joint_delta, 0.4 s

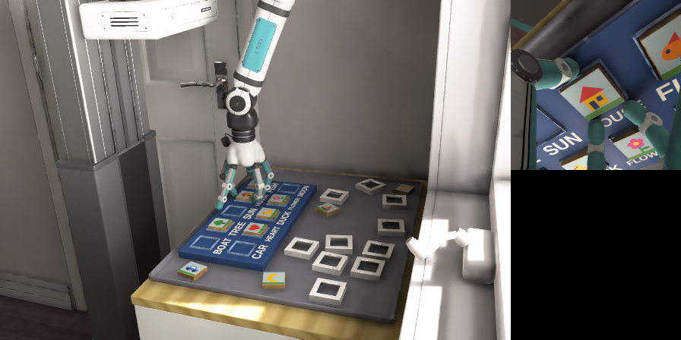R joints -9 78 125 0 -23 10, 289 38 40, 0 0 -100, 100 -1 0, 58, tips 0 -38 147, 110 -36 132, 21 30 147, -21 30 147, -105 -34 136. Torso joints 936. Camera 790 -1118 612, -35 86 -37, 93 36 -6

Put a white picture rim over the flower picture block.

R497464526501510505499t500501500i502499498m500500500r500500500l494498495
